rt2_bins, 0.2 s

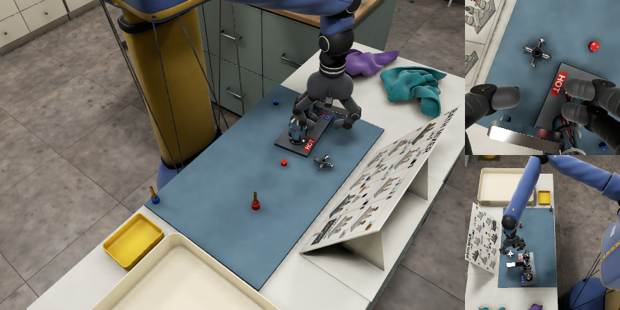R 731 -25 138, 1 0 -100, -83 -56 -1, 46, tips 0 -35 159, 15 33 160, -15 33 160. Camera 1189 -670 885, -54 39 -74, 64 76 -7

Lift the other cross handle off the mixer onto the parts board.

0 119 137 147 129 129 99 178 128 128 128 128 128 128 128 128 128
